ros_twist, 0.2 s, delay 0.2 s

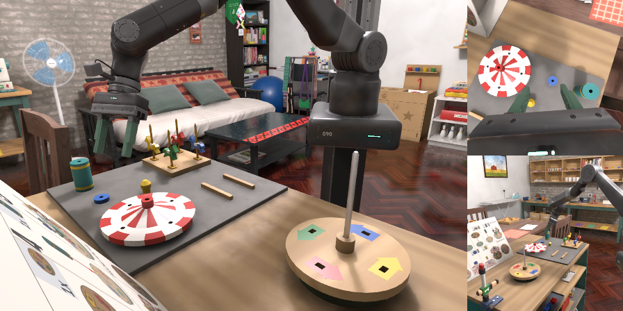R 582 -508 120, 47 -2 -88, -3 -100 1, 62. Base. Camera 1096 -72 325, -89 -29 -34, -30 95 -3

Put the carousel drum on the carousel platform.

twist: {linear: {x: -0.031, y: -0.178, z: -0.011}, angular: {x: 0.02, y: -0.11, z: -0.37}}
gripper: {position: 0.062}
cmd_vel: {linear: {x: 0.000, y: 0.000}, angular: {z: 0.00}}
